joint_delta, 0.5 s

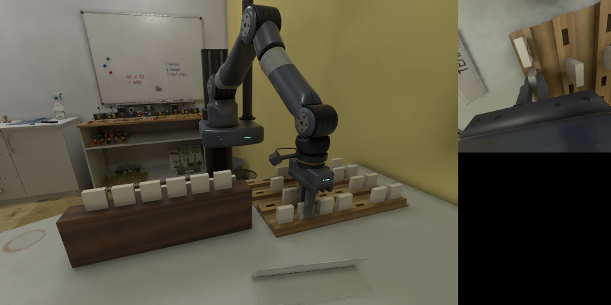R joints -12 67 62 0 51 -83, 612 119 50, -1 0 -100, -100 -9 1, 12. Torso joints 534. Base. Camera 1018 -149 359, -93 17 -32, 19 98 -3

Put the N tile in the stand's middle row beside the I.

R503435514500551497488
